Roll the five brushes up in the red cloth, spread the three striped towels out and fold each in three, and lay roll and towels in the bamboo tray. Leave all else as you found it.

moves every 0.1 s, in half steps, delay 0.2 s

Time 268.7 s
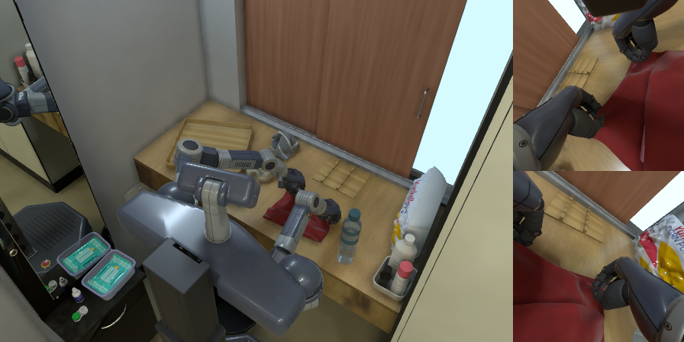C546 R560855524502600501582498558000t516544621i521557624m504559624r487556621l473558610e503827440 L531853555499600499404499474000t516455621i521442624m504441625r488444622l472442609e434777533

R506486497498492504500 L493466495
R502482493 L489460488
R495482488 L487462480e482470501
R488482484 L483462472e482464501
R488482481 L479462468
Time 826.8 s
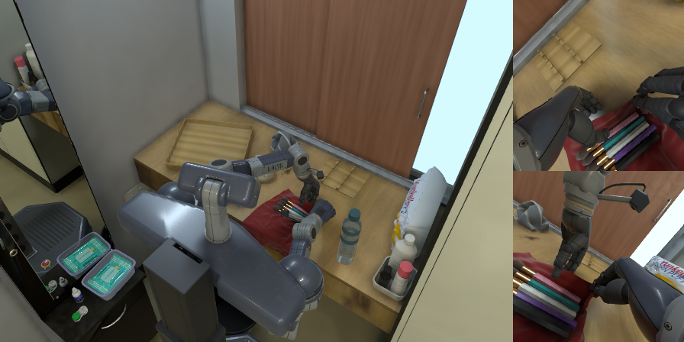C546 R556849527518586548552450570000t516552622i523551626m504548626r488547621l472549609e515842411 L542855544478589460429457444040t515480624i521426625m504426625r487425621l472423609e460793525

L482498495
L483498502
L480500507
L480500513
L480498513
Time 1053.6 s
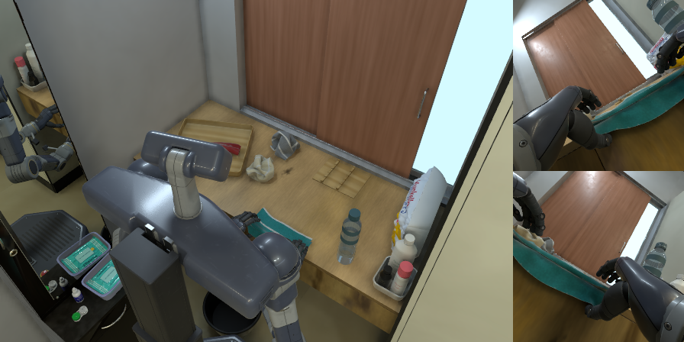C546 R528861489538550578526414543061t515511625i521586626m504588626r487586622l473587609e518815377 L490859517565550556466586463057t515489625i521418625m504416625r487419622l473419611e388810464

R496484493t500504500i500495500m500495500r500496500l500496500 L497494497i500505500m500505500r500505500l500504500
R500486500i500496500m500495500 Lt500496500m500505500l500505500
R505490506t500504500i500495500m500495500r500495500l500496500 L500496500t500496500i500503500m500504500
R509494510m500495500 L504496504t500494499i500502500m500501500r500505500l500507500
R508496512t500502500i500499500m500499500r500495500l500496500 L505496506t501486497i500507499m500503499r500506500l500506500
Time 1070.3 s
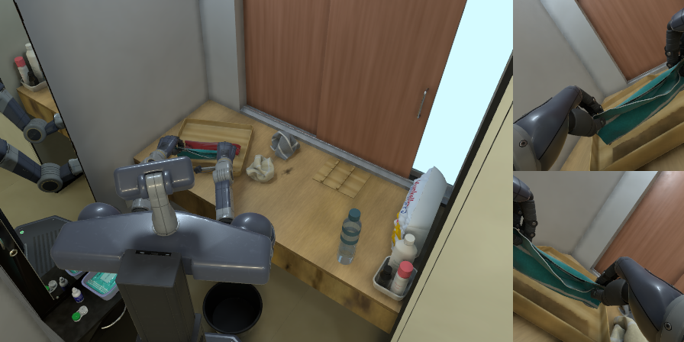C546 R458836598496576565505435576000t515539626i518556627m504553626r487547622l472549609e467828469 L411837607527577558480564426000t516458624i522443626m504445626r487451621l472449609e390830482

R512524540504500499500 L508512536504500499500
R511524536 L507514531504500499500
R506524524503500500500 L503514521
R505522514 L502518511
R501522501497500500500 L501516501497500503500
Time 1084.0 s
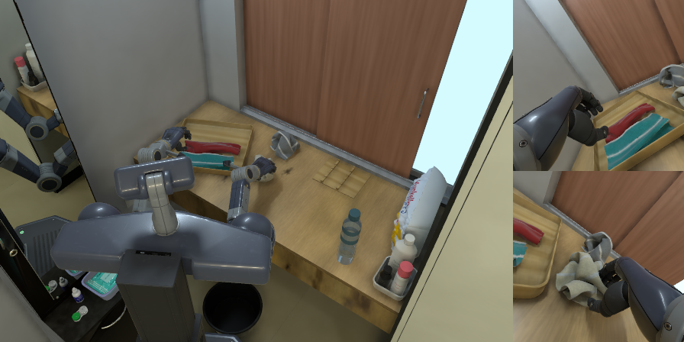C546 R499853584513594532554466577033t515523625i521570625m504571625r487572622l472576610e473829469 L422812588527582551475557421030t515476624i521431625m504431625r487431622l473428609e392831480

Rt500505500i500495500m500495500r500494500l500496500
Rt500505500i500495500m500495500r500494500l500496500
Rt500505500i500495500m500495500r500494500l501495500
Rt499505500i500495500m500495500r500494500l501494500
Rt499505500i500495500m500495500r500494500l500494500
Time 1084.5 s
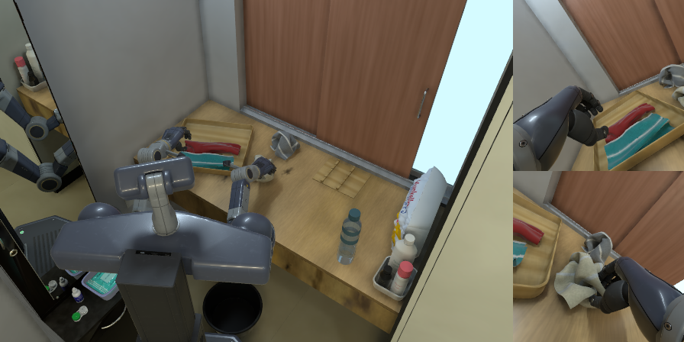C546 R499853584513594532554466577016t516531625i521562625m504562625r487562622l472569610e473829469 L422812588527582551475557421030t515476624i521431625m504431625r487431622l473428609e392831480

Rt500505500i500495500m500495500r500494500l500494499
Rt500506500i500494500m500495500r500494500l500494499
Rt500506500i500494500m500495500r500494500l500494500
Rt500506500i500494500m500495500r500494500
Rt500508500i500493499m500494500r500494499l500495500
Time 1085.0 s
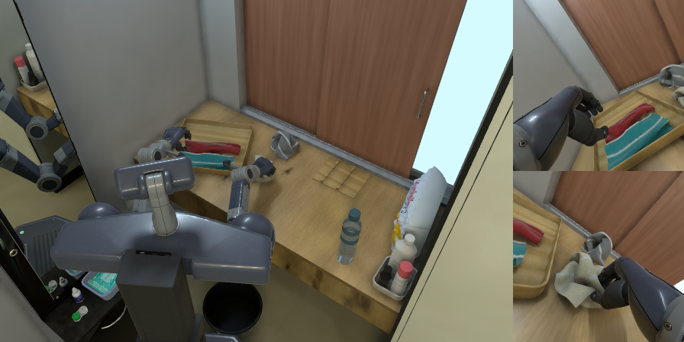C546 R499853584513594532554466577002t515538625i521555626m504555626r487553622l472560609e473829469 L422812588527582551475557421030t515476624i521431625m504431625r487431622l473428609e392831480

Ri500492498m500494499l500494500
Rt500506498i500494498m500497499l500493500
Rt501519494i499488496m501493497l500494500
Rt502529490i498484494m501491496
Rt503536486i497482492m501489495
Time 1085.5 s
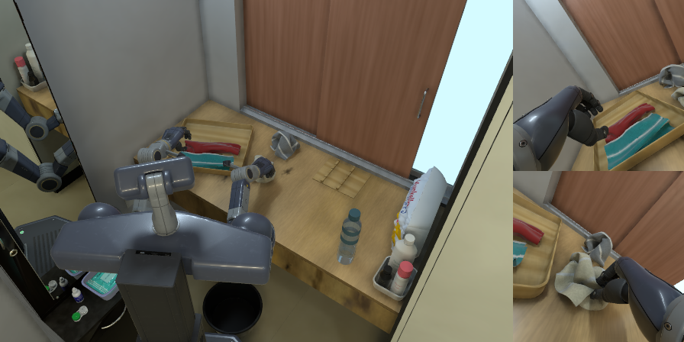C546 R499853584513594532554466577000t515536627i522551626m504552627r487547621l472551609e473829469 L422812588527582551475557421030t515476624i521431625m504431625r487431622l473428609e392831480

Rt503536485m501488494
hold
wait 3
R499500499
hold
hold
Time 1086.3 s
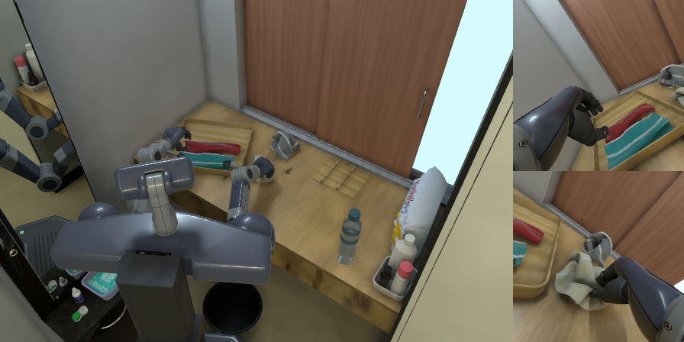C546 R499853584513594532554466577000t516538627i524552626m504552627r487547621l472549609e473829469 L422812588527582551475557421030t515476624i521431625m504431625r487431622l473428609e392831480

hold
R500482497
R500466497
R500458497
R501458499
R500458497
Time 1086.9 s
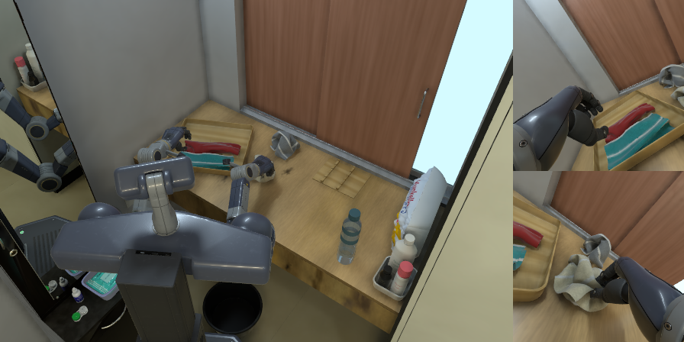C546 R499848584513594532554466577000t516538627i524552626m504552627r487547621l472549609e472828470 L422812588527582551475557421030t515476624i521431625m504431625r487431622l473428609e392831480

R500454497
R499450496504496499500
R499446496510494496500e493498501
R500442494512492495500e493500498
R500440494512492495500
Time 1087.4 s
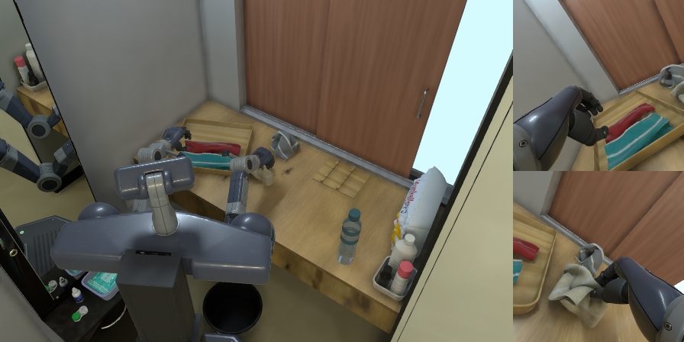C546 R499836584514593535552464577000t516538627i524552626m504552627r487547621l472549609e471827472 L422812588527582551475557421030t515476624i521431625m504431625r487431622l473428609e392831480

R497440494512492495500
R497440494512492495500
R495442494512492495500
R493446493512492495500
R488450492510492496500
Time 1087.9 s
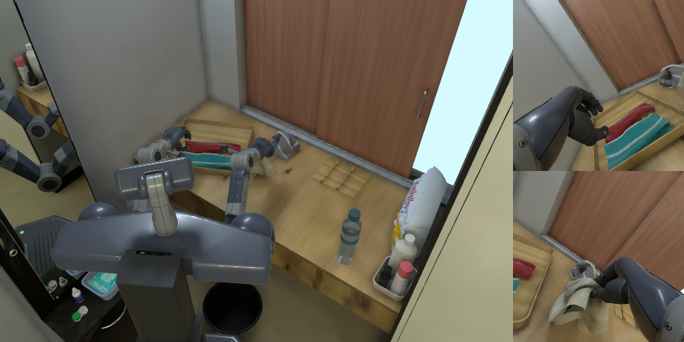C546 R499819583515588546544453576000t516538627i524552626m504552627r487547621l472549609e470826472 L422812588527582551475557421030t515476624i521431625m504431625r487431622l473428609e392831480

R483452494509494495500
R478454493509494495500
R474454492510492496500
R469452490512492495500
R468448491513492494500
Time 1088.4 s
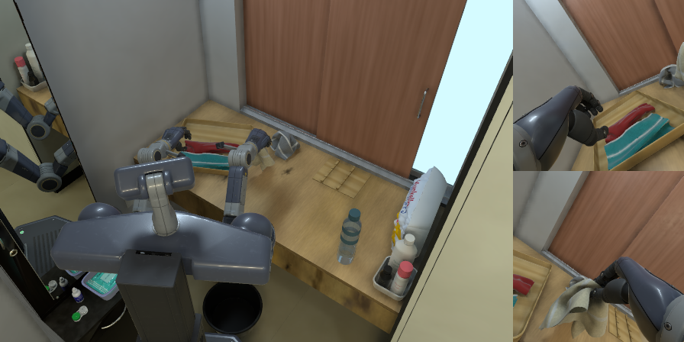C546 R495807582516583554537445575000t516538627i524552626m504552627r487547621l472549609e470826472 L422812588527582551475557421030t515476624i521431625m504431625r487431622l473428609e392831480

R465446491513490494500
R462446491513490494500
R461444490516490494500
R462442488516490494500
R464442490515488492500
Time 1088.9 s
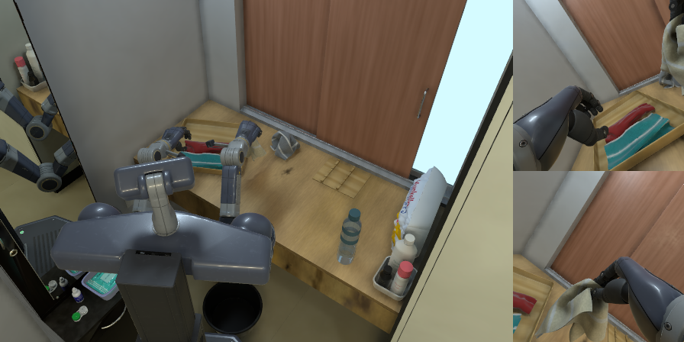C546 R484791581515574565526433570000t516538627i524552626m504552627r487547621l472549609e468825472 L422812588527582551475557421030t515476624i521431625m504431625r487431622l473428609e392831480

R462444491513488494500
R465444491514490495500
R467448490514492495500
R468452491513492494500
R472456493512492495500e488488508
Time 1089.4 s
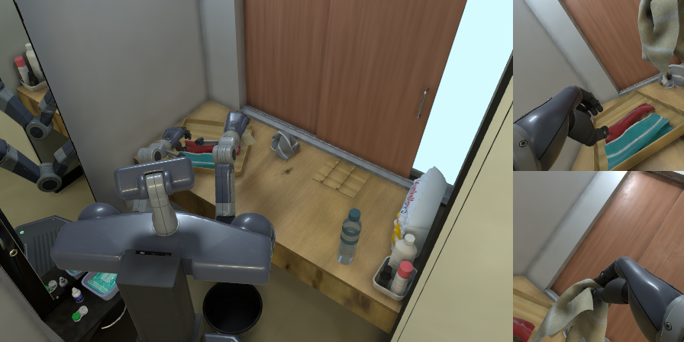C546 R475777579513565575516424563000t516538627i524552626m504552627r487547621l472549609e466824474 L422812588527582551475557421030t515476624i521431625m504431625r487431622l473428609e392831480

R475460493510492496500
R478464493507494496500
R486476494
hold
hold
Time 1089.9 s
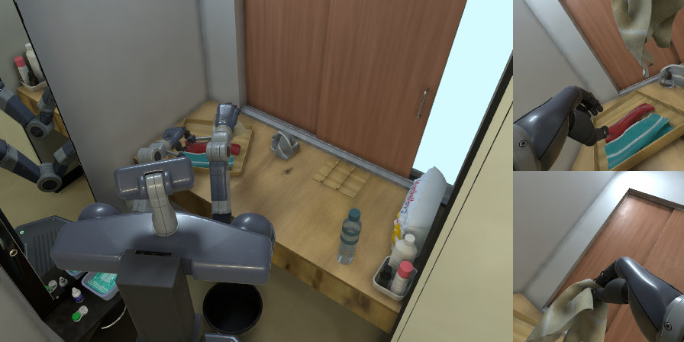C546 R466764578510556582508417556000t516538627i524552626m504552627r487547621l472549609e464821476 L422812588527582551475557421030t515476624i521431625m504431625r487431622l473428609e392831480

hold
hold
hold
R503500497
hold
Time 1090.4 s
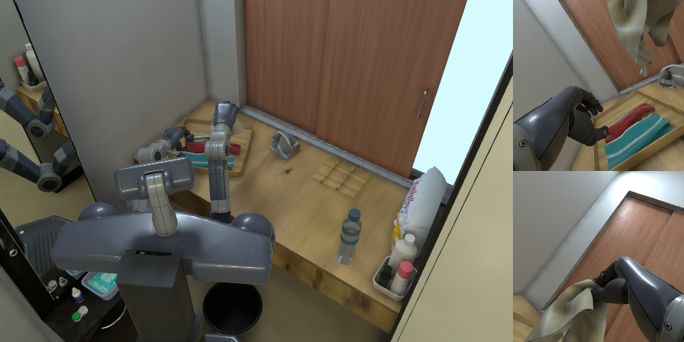C546 R466764578510556582508417556000t516538627i524552626m504552627r487547621l472549609e464821476 L422812588527582551475557421030t515476624i521431625m504431625r487431622l473428609e392831480

hold
hold
hold
hold
B500499496
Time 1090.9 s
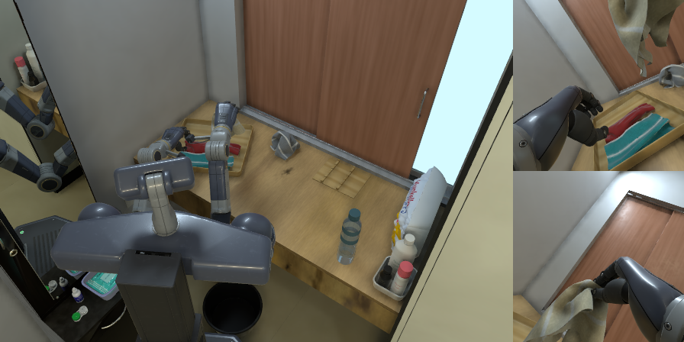C546 R466764578510556582508417556000t516538627i524552626m504552627r487547621l472549609e464821476 L422812588527582551475557421030t515476624i521431625m504431625r487431622l473428609e392831480

B499497483
B498494465
B497491450
B496489441
B496489439
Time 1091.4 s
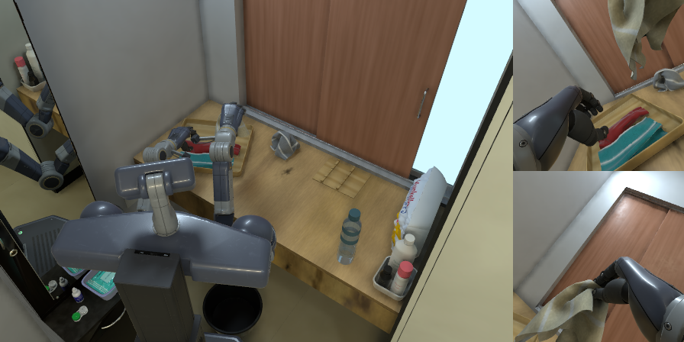C546 R479764575517556581512417555000t516538627i524552626m504552627r487547621l472549609e472821472 L436812588531582548470557423030t515476624i521431625m504431625r487431622l473428609e401831483

B497490443
B497491453
B498494468
B499497484
B501498488
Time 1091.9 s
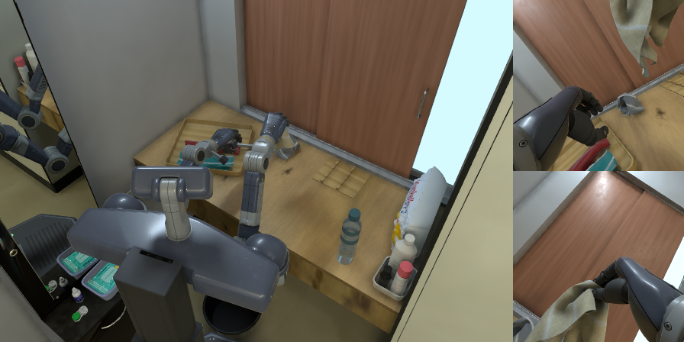C546 R517764559532556576523417551000t516538626i524552626m504552627r487547621l472549609e487821462 L478812581539582541454557431030t515476624i521431625m504431625r487431622l473428609e420831486

B503496476
B504493459
L507500496500500500500 B505490446
B505488442
B505489446
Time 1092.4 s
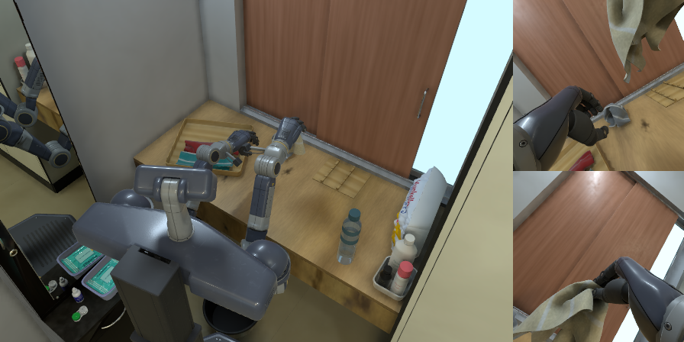C546 R530764553539556573527417549000t516538626i524552626m504552627r487547621l472549609e493821459 L493812579543582538449557435030t515476624i521431625m504431625r487431622l473428609e428831488

B504492456
B503495472
hold
hold
hold
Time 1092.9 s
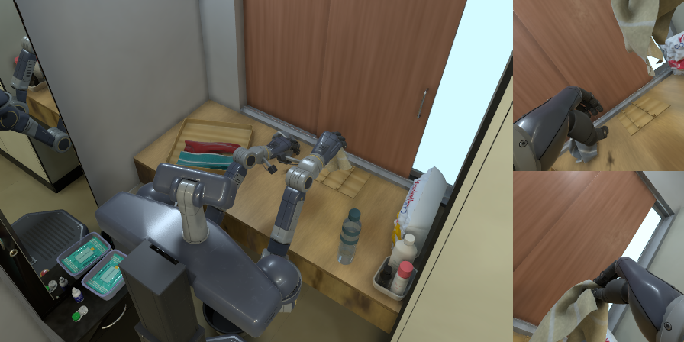C546 R562764534551556565536417543000t515538626i524552626m504552627r487547621l472549609e506821449 L530812566549582529438557446030t515476624i521431625m504431625r487431622l473428609e448831490

L499498499
hold
hold
hold
hold
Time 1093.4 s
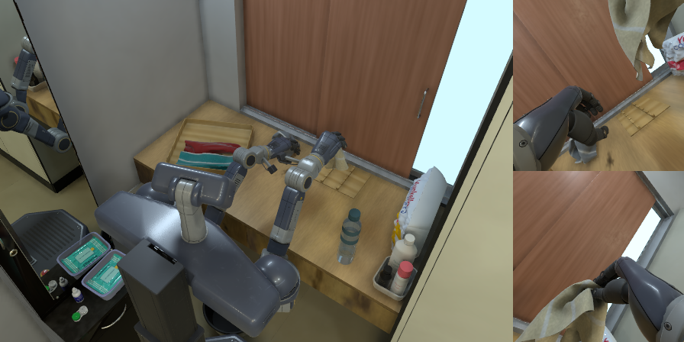C546 R561764535551556565535417544000t515538626i524552626m504552627r487547621l472549609e506821449 L529812567549582529438557445030t515476624i521431625m504431625r487431622l473428609e447831490

hold
hold
hold
hold
hold
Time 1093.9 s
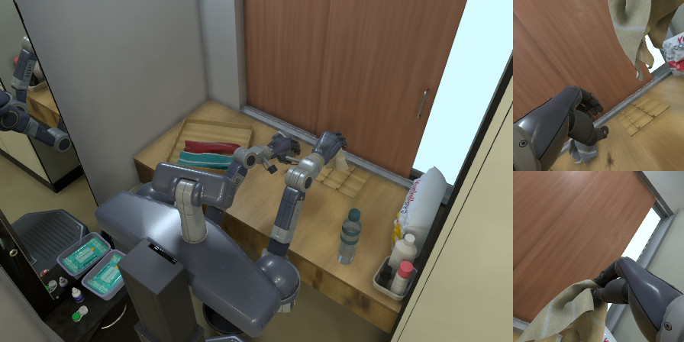C546 R561764535551556565535417544000t515538626i524552626m504552627r487547621l472549609e506821449 L529812567549582529438557445030t515476624i521431625m504431625r487431622l473428609e447831490

hold
hold
hold
hold
hold
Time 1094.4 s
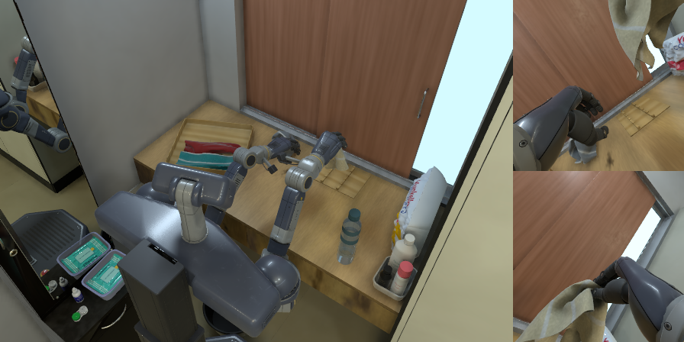C546 R561764535551556565536417544000t515538626i524552626m504552627r487547621l472549609e506821449 L529812567549582529438557445030t515476624i521431625m504431625r487431622l473428609e447831490

hold
hold
R493498501 L489496497496500493500t500502500i500498500m500498500r500498500l500498500
R486498505 L480494496494498487500t500505500i500495500m500495500r500495500l500495500
R481498509 L472492496492498483500
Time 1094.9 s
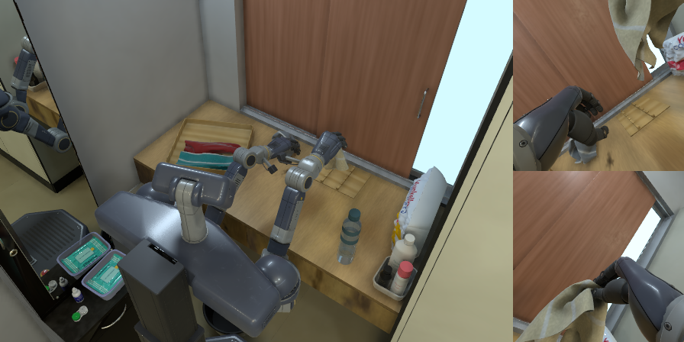C546 R561764535551556565536417544000t515538626i524552626m504552627r487547621l472549609e506821449 L529812566550582529439557445030t515476624i521431625m504431625r487430622l473428609e447831490

R480500510 L468492494490498480500
R475500512 L466492495490498477500
R475498512 L465492494488498475500
R475498512 L462492494487498474500
R472500514 L459490494486498472500
